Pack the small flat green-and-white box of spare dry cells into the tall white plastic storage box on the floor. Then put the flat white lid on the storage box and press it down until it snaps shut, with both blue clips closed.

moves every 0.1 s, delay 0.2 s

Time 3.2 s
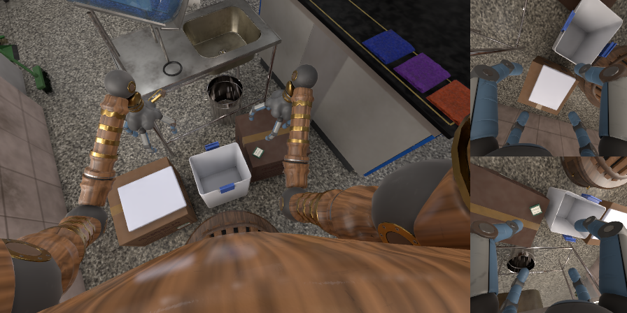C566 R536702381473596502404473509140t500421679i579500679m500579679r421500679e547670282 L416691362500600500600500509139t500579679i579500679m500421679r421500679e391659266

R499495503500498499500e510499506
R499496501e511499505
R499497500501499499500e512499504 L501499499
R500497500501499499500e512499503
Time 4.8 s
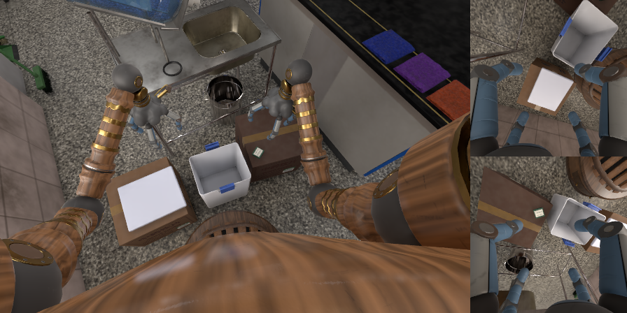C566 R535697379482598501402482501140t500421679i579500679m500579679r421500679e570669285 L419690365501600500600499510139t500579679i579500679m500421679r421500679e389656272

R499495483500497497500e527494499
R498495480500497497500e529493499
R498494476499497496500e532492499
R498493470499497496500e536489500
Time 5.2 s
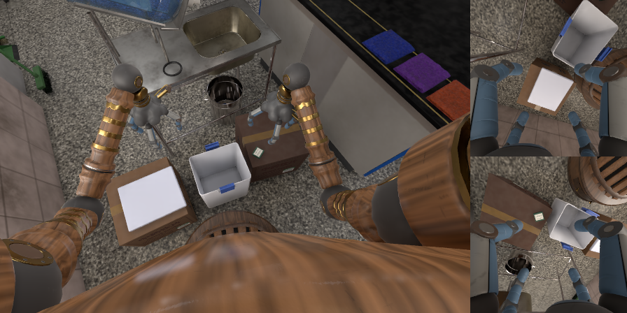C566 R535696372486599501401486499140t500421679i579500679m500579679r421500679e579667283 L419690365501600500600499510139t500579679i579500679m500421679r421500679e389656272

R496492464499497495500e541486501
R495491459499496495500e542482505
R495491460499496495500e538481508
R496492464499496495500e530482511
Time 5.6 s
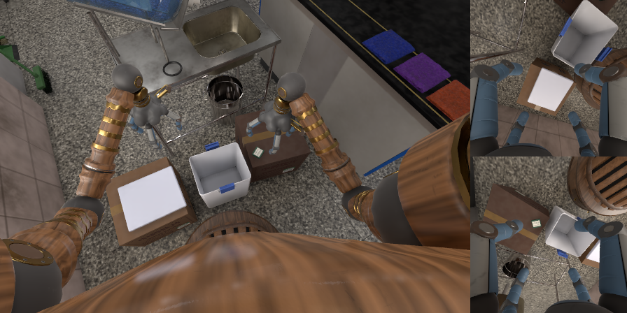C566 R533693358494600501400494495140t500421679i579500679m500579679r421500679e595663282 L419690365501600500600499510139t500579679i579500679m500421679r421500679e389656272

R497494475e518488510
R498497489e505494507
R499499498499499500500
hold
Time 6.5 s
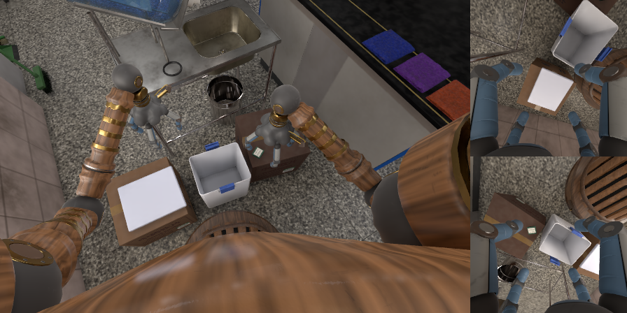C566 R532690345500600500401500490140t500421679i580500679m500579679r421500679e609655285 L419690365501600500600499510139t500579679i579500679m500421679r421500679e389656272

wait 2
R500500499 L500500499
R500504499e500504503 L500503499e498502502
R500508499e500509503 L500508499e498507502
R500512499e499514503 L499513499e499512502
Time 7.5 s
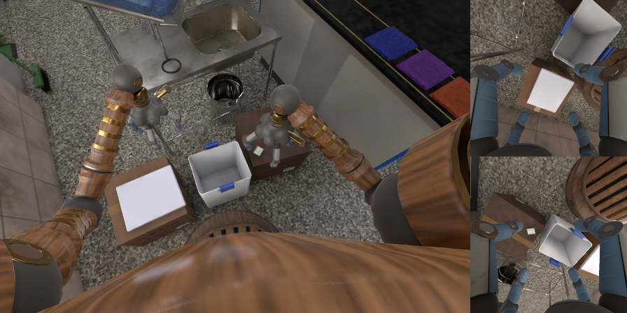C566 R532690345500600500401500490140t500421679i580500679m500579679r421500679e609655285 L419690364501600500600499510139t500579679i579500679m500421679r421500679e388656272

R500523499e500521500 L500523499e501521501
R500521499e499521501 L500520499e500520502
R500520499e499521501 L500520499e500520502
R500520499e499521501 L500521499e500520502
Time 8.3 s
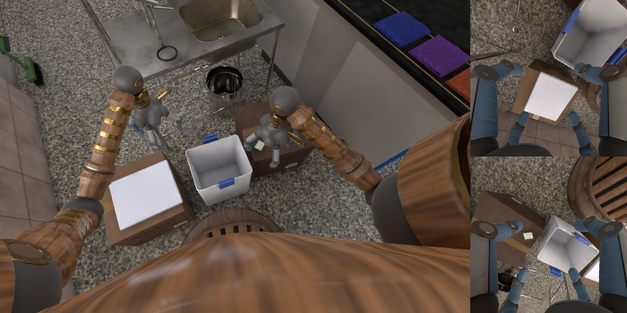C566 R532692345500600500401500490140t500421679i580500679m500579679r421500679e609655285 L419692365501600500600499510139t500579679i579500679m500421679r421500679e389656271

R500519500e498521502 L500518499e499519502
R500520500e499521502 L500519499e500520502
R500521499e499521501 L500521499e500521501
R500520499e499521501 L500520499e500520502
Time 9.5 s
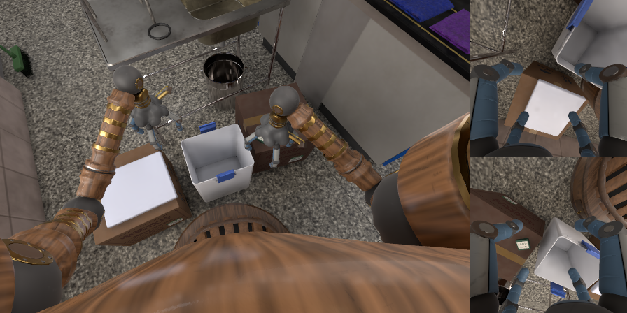C566 R532691346500600500401500490140t500421679i580500679m500579679r421500679e609655285 L419692365501600500600499510139t500579679i579500679m500421679r421500679e389656271

R500520499e499521501 L500520500e500520502
R500520499e499521501 L500520500e500520502
R500519500e499521502 L500518499e499520502
R500515500e498521503 L500515499e498519503
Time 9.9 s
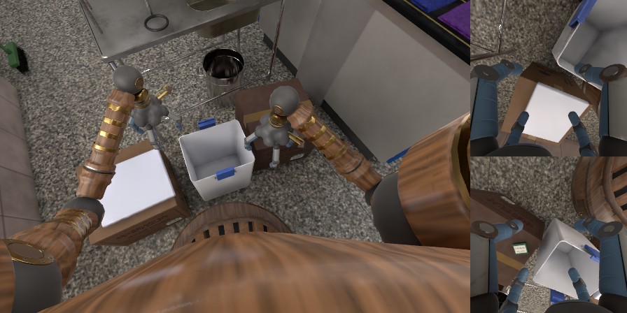C566 R532691345500600500401500490140t500421679i580500679m500579679r421500679e609656285 L419692365501600500600499510139t500579679i579500679m500421679r421500679e389657271

R500511499e498518503 L500512499e498515503
R500507499e498511502 L500507499e500509502
L500503500
R500501500
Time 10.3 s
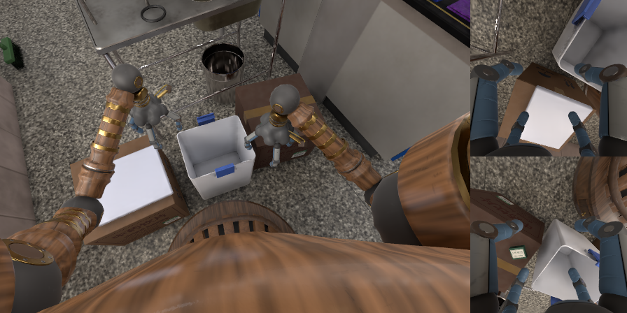C566 R532690345500600500401500490140t500421679i580500679m500579679r421500679e609655285 L419690365500600500600500510139t500579679i579500679m500421679r421500679e388655272

hold
hold
R500500499 L500500499
hold
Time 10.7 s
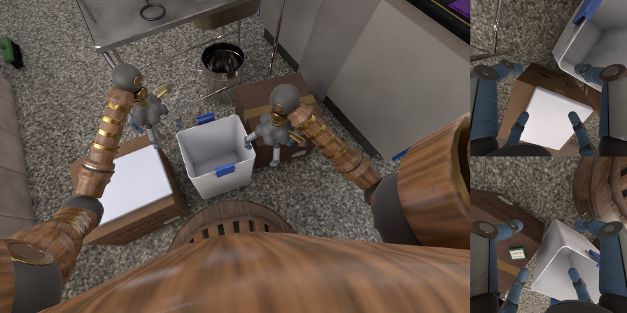C566 R532690346500600500401500490140t500421679i580500679m500579679r421500679e609655286 L419690365501600500600499510139t500579679i579500679m500421679r421500679e388655272

R500505499e503498502 L500504499e498499500
R501511499e509494503 L499511500e495498499
R501520499e518487506 L499520500500500501500e492497496
R502528499e525480511 L499528500e496500493
R503533499e526477515 L498532499e503505491
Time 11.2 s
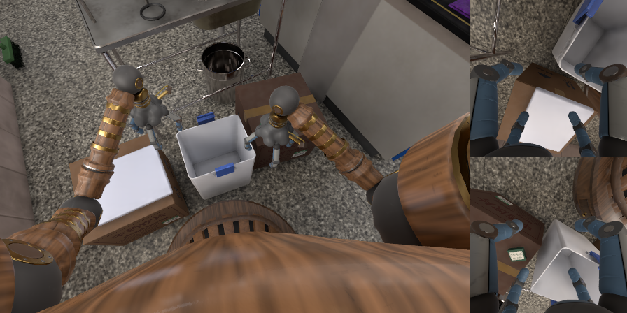C566 R532692345500600500401500490140t500421679i580500679m500579679r421500679e611654286 L419692365500600500600500510139t500579679i579500679m500421679r421500679e387655272

R503533499e519482511 L499532499e507507491
R502526499e509492503 L499526500e506505493
R502517499 L499517500e503503496
R508509497 L493508502
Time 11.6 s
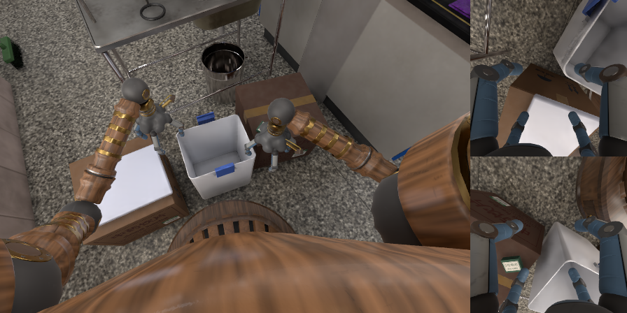C566 R533706345501600500401501490140t500421679i580500679m500579679r421500679e621646291 L419706365500600500600500510139t500579679i579500679m500421679r421500679e387657268

R515502495500501500500 L485502504
R516497494 L483497505
R514495495 L485495504
R509492498 L489492500
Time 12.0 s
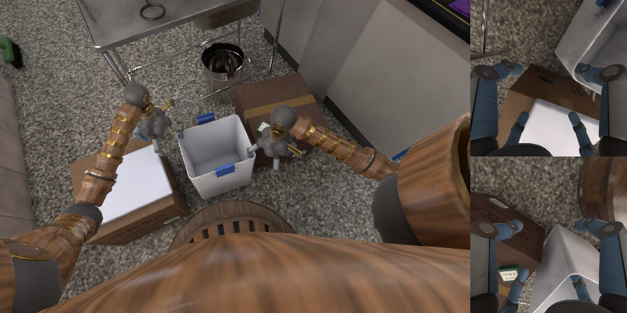C566 R535711344500600500400500490140t500421679i580500679m500579679r421500679e624644288 L416711365500600500600500509139t500579679i579500679m500421679r421500679e387657267

R505489501m503491500 L492489496t500493500
R503489507m504486501 L492488489t500491500
R502492514m505483501 L490491481t500489500e497503483
R500495520m505481501 L489494475t500487500e499506476
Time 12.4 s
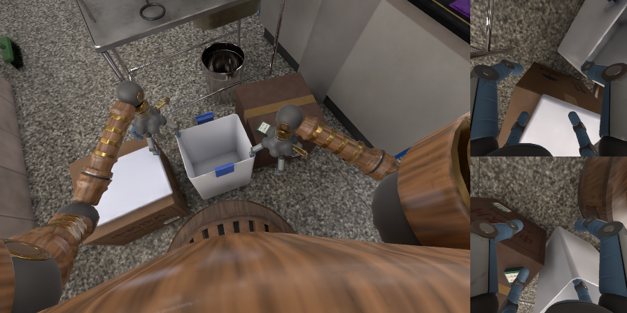C566 R540709343501600500400501491151t500421679i580500679m497591678r421500679e627642287 L412709366499600500600501509147t500587679i579500679m500421679r421500679e385656267

R499496523500499501500m505479500 L488496470t500486499e503508471
R498497526m504478500 L489497468t500485499e506509469
R497498527m503476499 L491498468t500485499e506508470
R496498528m502475499 L494498469t500484500e502505472
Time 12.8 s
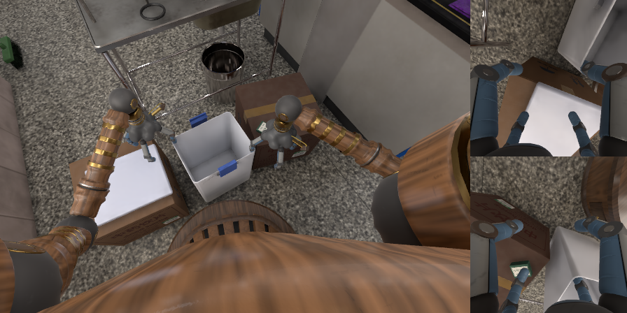C566 R539707351501600500400501491149t500421679i580500679m500590679r421500679e624642292 L408707356499600500600501509146t500586679i579500679m500421679r421500679e386659256

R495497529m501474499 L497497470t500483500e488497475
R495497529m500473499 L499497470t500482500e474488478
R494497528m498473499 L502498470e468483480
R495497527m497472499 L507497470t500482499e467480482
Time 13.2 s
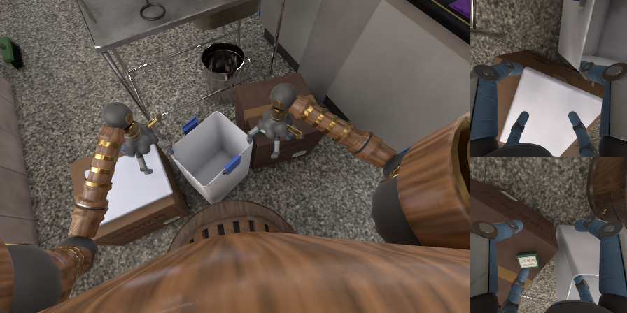C566 R537707361501600499400501490147t500421679i580500679m503587678r421500679e619642301 L407707344499600501600501509144t500584678i579500679m500421679r421500679e386661243

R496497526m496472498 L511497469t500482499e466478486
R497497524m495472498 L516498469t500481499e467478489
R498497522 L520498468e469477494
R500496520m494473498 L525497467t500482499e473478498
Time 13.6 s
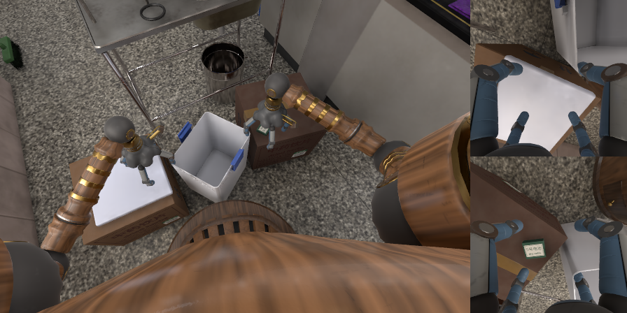C566 R532707374501600499401501489143t500421679i580500679m506583678r421500679e614641310 L412707330498600501599502510142t500582678i579500679m500421679r421500679e373653235

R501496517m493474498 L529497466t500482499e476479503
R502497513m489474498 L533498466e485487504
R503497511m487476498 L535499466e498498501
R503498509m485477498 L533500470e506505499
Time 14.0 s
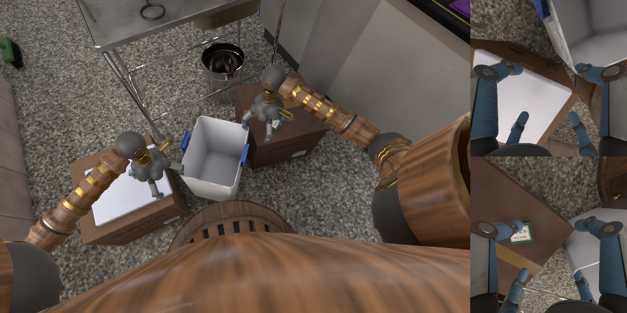C566 R530707381501600499401501488139t500421679i580500679m509579678r421500679e610640316 L424707318498600501599502511139t500579679i579500679m500421679r421500679e362645235

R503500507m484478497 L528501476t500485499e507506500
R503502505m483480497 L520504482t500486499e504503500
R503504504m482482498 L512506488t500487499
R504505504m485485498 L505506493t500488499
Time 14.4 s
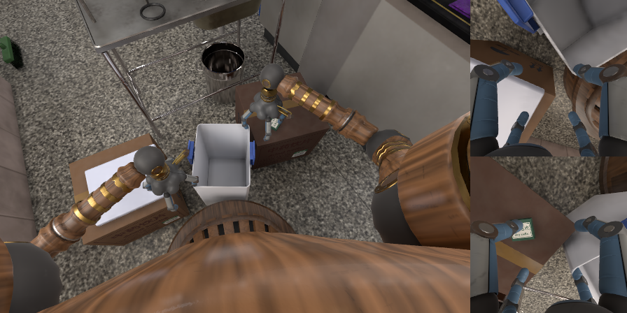C566 R529707383501600499401501488135t500421679i580500679m508575679r421500679e609639317 L437707308498600501599501512137t500577679i579500679m500421679r421500679e364647235

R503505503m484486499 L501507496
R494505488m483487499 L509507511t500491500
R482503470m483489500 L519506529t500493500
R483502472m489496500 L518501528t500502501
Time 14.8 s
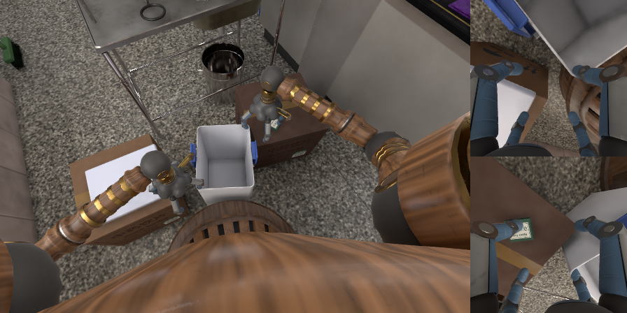C566 R529710383500600500401499487133t500421679i580500679m504573678r421500679e609640316 L442709305500600501599499513134t500575678i579500679m500421679r421500679e365648235

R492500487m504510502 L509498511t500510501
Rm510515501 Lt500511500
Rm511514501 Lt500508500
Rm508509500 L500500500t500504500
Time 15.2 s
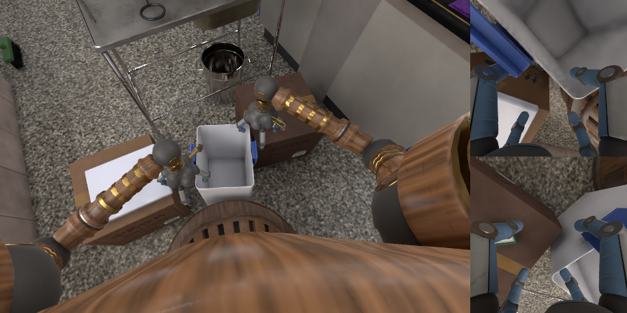C566 R523711374500600500400500490125t500421679i580500679m488565678r421500679e607644312 L448711314500600499599500510131t500571679i579500679m500421679r421500679e373654244

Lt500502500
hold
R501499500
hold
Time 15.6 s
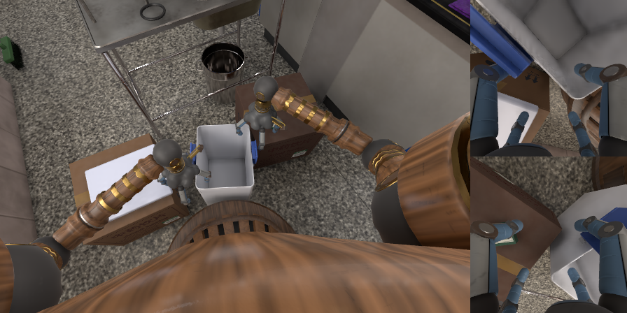C566 R523711373500600500400500490138t500421679i580500679m499578679r421500679e607644312 L448711314500600500600500510139t500579679i579500679m500421679r421500679e373653244

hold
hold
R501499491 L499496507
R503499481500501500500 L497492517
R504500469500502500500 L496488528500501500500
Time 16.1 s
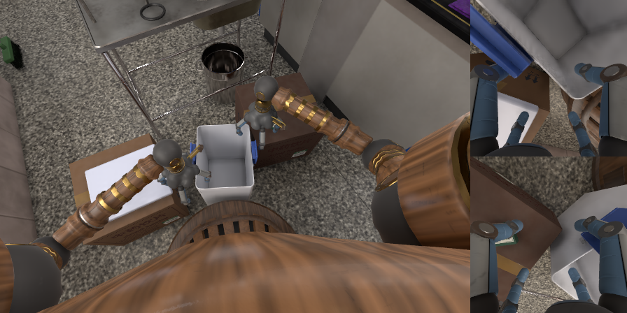C566 R524711374500600500400500490139t500421679i580500679m500579679r421500679e607644312 L448711314500600500600500510139t500580679i579500679m500421679r421500679e373653244

R505500461500502500500 L495486537500502500500
R506499457500502500500 L495484541500503500500e512502531
R507499458499502500500 L493484539e505496533
R511499466 L488488531501502500500e489486530
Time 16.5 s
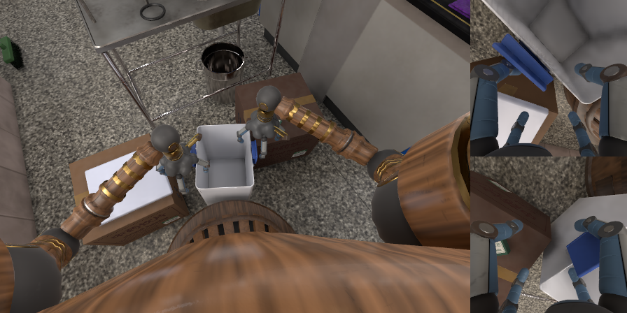C566 R525711361500600501400500493139t500421679i580500679m500579679r420500679e612647303 L447706326500600500600500508139t500580679i579500679m500421679r421500679e378655251

R515500476499501500500 L483491522e480482520
R515500487 L480495511e483487505
R512499496 L481498503e488493494
R508499500 L483501499e491495492
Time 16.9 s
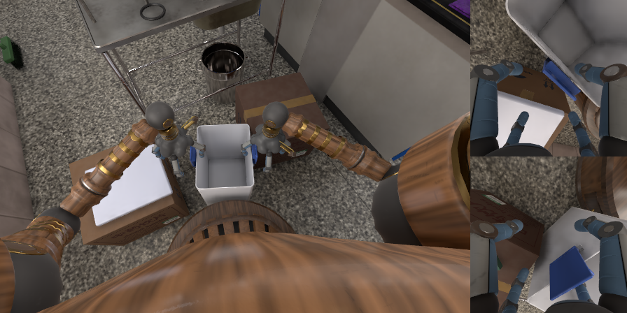C566 R530711346499600501400500495139t500421679i580500679m500579679r420500679e619646292 L442701340500600499600500505139t500580679i579500679m500421679r421500679e375651264

R505500500 L484501498
R505500500 L484501498t500493500
R505500500m500492501 L484502499t500489501
R506500501m500486501 L485502499t500485501
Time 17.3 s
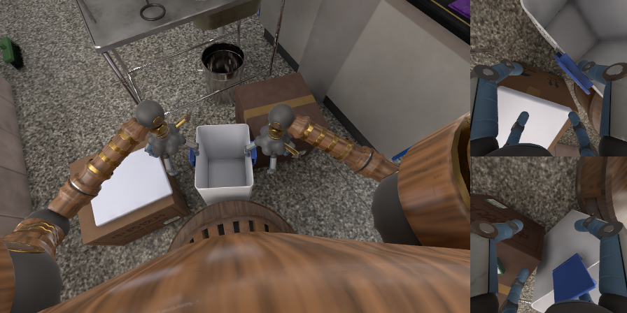C566 R533711346499600500400499495145t500421679i580500679m500585679r420500679e622645290 L436701341500600500600500505147t500587678i579500679m500421679r421500679e371648261

R506500501m500481501 L485502499t500482501
Rm500476502 Lt500478501
Rm499475501 Lt500480501
Rm499477501 Lt500484500
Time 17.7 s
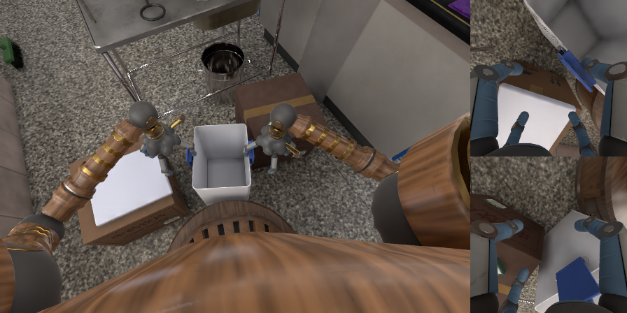C566 R534711346498600500400498495153t500421679i580500679m500593677r420500679e623644290 L430702341501600500600499505148t500588678i579500679m500421679r421500679e369648258

Rm499475501 L497498499
Rm500475500
R496500500m500475500 L505497500
R481500499m500476499 L520496501
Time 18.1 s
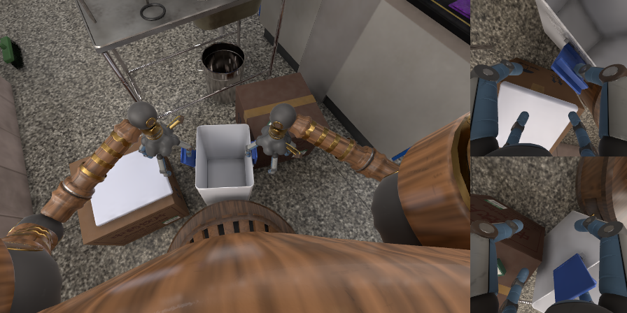C566 R534711345499600500400499495146t500421679i580500679m500586678r420500679e623644290 L429702340500600500600500505138t500578679i579500679m500421679r421500679e368648258

R476496499m500480499 L532498501t500493499e515507517
R481488499m500490499 L536503501t500503500e518508518
R493480499m500509501 L526513501t500510500e515507510
R504475500m500517501 L510525500t500510500e507505498
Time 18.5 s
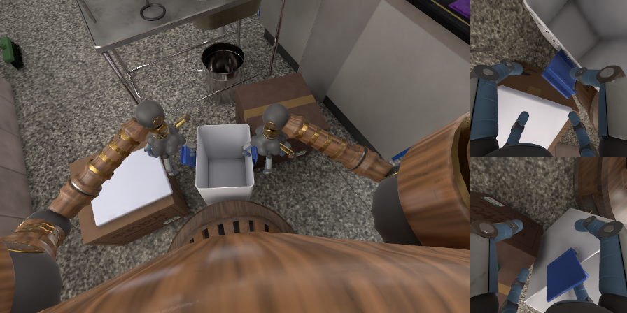C566 R529711345499600500400499495127t500421679i580500679m500567678r420500679e618647293 L435701341500600500600500505128t500568679i579500679m500421679r421500679e372649262

R512479500m500517501e516483511 L496524498t500507500
R519490501e524478509 L486513498
R521498501e520484499 L484503499
R519500500 L489500499
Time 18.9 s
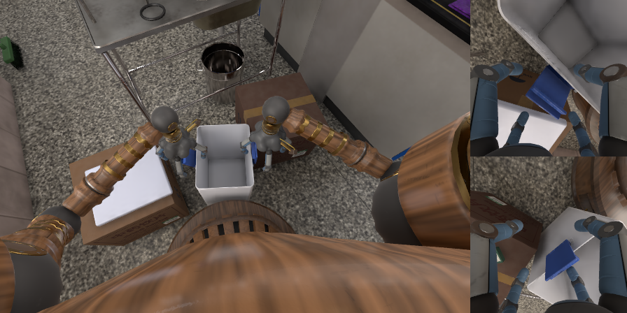C566 R528702345500600500400500495133t500421679i580500679m500573679r420500679e620644296 L443709341500600499600500505137t500578679i579500679m500421679r421500679e376652263

R517501500 L494499499
R517501500m501493500 L494499499
R516501501500500499500m501488501 L493499500
R516502501m501481501 L493500500t500492501
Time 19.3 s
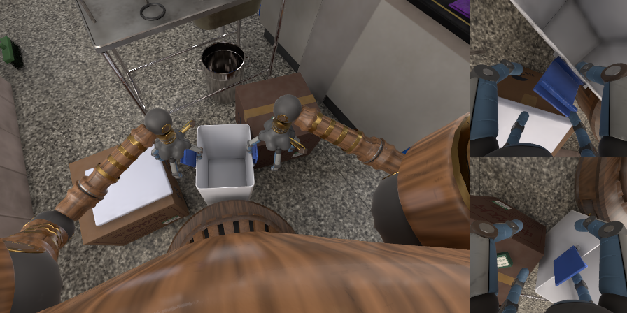C566 R536701346499600500400499495150t500421679i580500679m500590678r420500679e627639294 L438711341500600500600500505144t500584678i579500679m500421679r421500679e373650260

R514502501m501475502 Lt500488501
Rm501468502 Lt500484501
Rm501462503 L494500500t500480501
Rm501458502 Lt500478501
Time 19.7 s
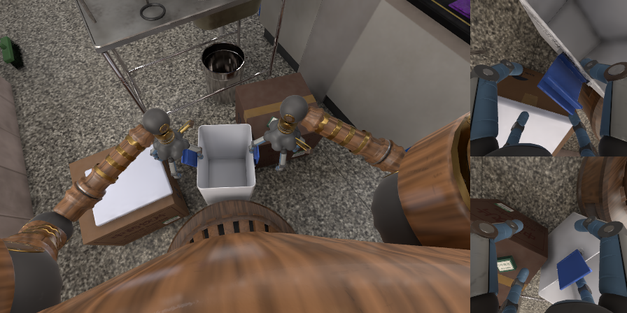C566 R541702346499600500400499495162t500421679i580500679m500602675r420500679e630637292 L438711341501600500600499505152t500592678i579500679m500421679r421500679e373650260

R506500500m501457501 Lt500476501
R504498500m500470498 L496499499t500482500
R507498500 L494499499t500482500
R509498501 L492500499
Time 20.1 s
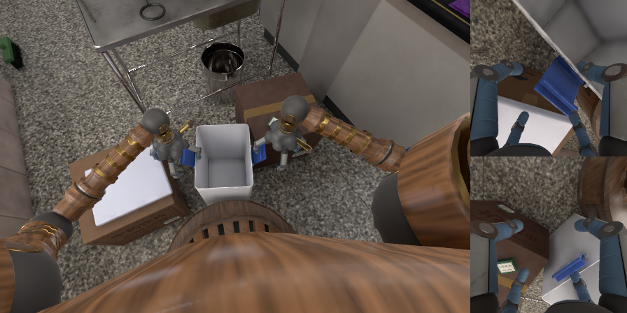C566 R542702346500600500400500495140t500421679i580500679m501580679r420500679e631636292 L437711341501600500600499505143t500583679i579500679m500421679r421500679e372650259

R509497501m499476497 L492500500t500482499
R509497501m499476497 L492500500t500480499
hold
L492499500t500478499
